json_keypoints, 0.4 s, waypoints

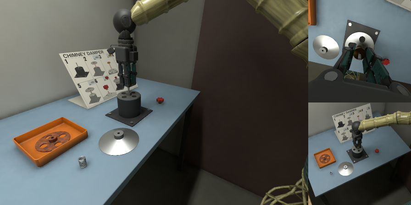R 792 -294 171, 0 0 -100, -35 -94 0, 30. Camera 570 289 375, 15 -88 -45, -98 -18 3
{"arm": {"points": [792.0, -294.3, 291.5, 800.8, -270.8, 171.4, 782.9, -318.0, 171.5]}}

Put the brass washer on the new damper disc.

{"arm": {"points": [791.6, -294.3, 254.2, 798.9, -275.1, 134.2, 784.3, -313.4, 134.2]}}
